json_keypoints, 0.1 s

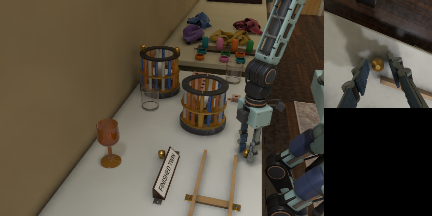R 318 256 26, 0 0 -100, -60 80 0, 40. Base. Camera 371 1114 669, 23 -83 -51, -96 -27 0
{"arm": {"points": [317.8, 255.6, 146.4, 336.3, 231.7, 26.5, 300.3, 279.7, 26.4]}, "base": [0.0, 0.0, 0.000]}

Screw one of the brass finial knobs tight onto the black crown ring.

{"arm": {"points": [317.8, 255.5, 146.5, 324.2, 247.6, 26.6, 312.2, 263.6, 26.5]}}
